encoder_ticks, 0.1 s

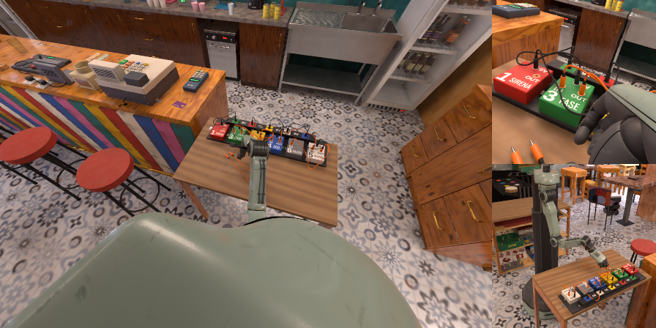R joints -35 12 108 13 -78 20, 501 402 60, -17 36 -92, 90 43 0, 14, tips 22 33 129, 23 80 130, 8 52 90, -13 48 79. Torso joints 625. Base. Head 38 57. Camera 86 43 772, 44 34 -84, 61 -79 0
1650,2182,3272,2193,1158,2272,14,22,33,129,23,80,130,8,52,90,-13,48,79,625,0,0,2048,2475,2692

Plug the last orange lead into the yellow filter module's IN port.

1641,2184,3255,2192,1173,2271,14,22,33,128,23,80,131,8,53,90,-13,48,80,625,0,0,2048,2473,2692
